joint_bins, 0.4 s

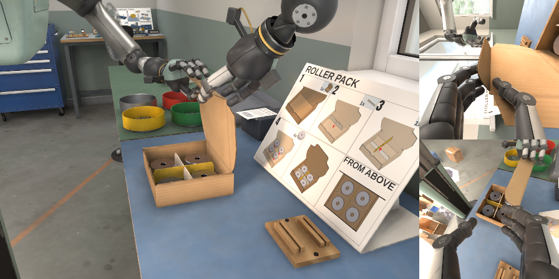R joints 97 57 -104 107 -61 46 121, 425 -152 1064, -37 64 -67, 88 47 -3, 44, tips 0 -32 145, 23 30 146, 0 30 146, -23 30 146. L joints 56 67 -105 114 23 31 52, 455 88 1031, 31 -95 3, 8 0 -100, 12, tips 0 15 144, 23 -24 149, 0 -15 146, -23 -15 147. Torso joints 801. Base. Camera 224 -747 1234, 27 88 -39, 95 -30 -1

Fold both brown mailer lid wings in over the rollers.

102 73 98 15 130 204 87 90 128 128 128 128 128 128 128 128 128 128 128 128 120 113 120 106 160 151 74 28 128 129 129 128 133 126 128 128 128 128 128 128 129 128 128 128
